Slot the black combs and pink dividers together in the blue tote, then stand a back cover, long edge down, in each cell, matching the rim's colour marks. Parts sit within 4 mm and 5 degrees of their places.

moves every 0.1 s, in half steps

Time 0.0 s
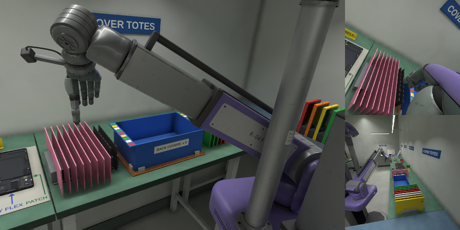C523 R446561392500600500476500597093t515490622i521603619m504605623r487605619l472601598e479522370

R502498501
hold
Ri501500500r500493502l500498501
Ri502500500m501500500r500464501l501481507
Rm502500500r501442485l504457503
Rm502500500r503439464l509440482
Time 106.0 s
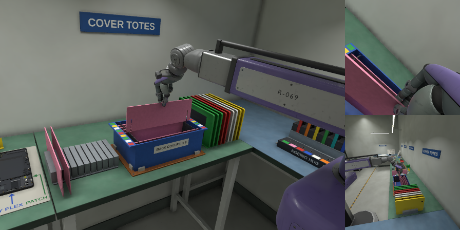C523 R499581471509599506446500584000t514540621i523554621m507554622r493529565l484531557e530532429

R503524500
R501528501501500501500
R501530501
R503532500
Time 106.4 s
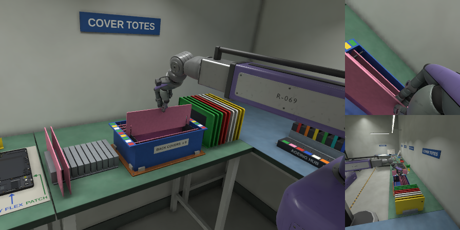C523 R499587471509599506446500584000t514540621i523553621m507554622r493529565l484531557e530537429

R501528499
R501520499
hold
hold
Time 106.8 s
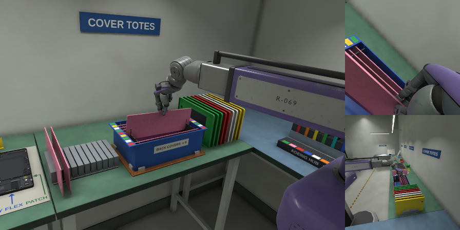C523 R499590471509599506446500584000t514540621i523553621m507554622r493529565l484531557e531540429

hold
R500508500
R500516500499500499500
R500524500
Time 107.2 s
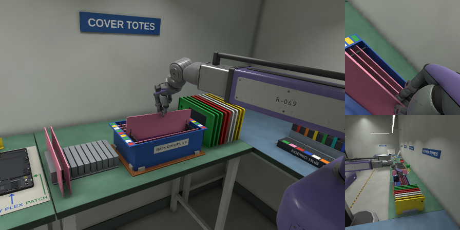C523 R499592471509599506446500584000t514540621i523553621m507554622r493529565l484531557e530541429

R501528499
R501530499
R503530497501500501500
R503534497506500506500
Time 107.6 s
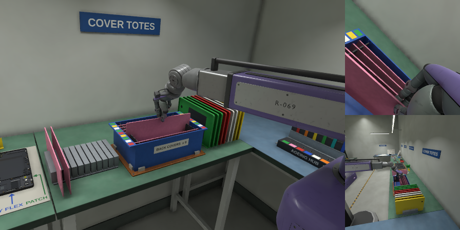C523 R499598471509599506446499584000t514540621i523553621m507554622r493529565l484531557e530545429

R503542497510500507500
R503546497514500509500
R503546497514500509500
R501540499
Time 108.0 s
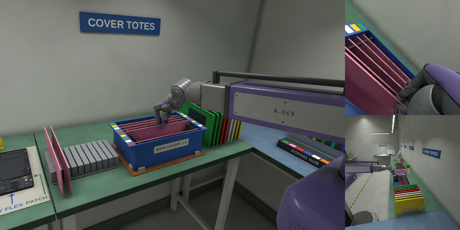C523 R499606471503599515447489584000t514541621i523554621m507554622r493529565l484531557e533554425

R501532499503500503500t501510496i500496499m499494497
Rt500503499i500499500m500498499r500500499l500500501
Rt500499500i500501500m500501500r500500499l500500499
R503502500r499500500l501500500
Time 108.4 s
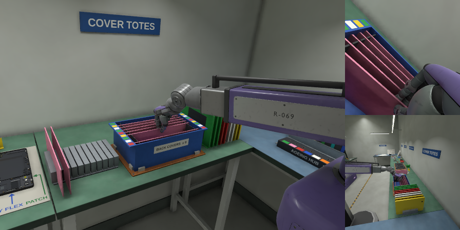C523 R499609471503599515447488584000t514539621i523555621m507555622r493529565l483531556e533558424

R503500500t500499500m500501500r499500500l501500500
Rt500499500i500501500r500500501l500500501
Rt500497500i500503501m500504500r501500500
Rt500496500i500504501m500505500r500500499
Rt500497500m500506500r500500499
